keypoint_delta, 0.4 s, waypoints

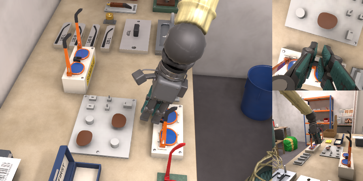R 52 613 563, -25 97 3, 11 0 99, 13. Camera 684, 1 69 73, 100 -2 0

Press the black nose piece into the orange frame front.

R509502499503501513500501488
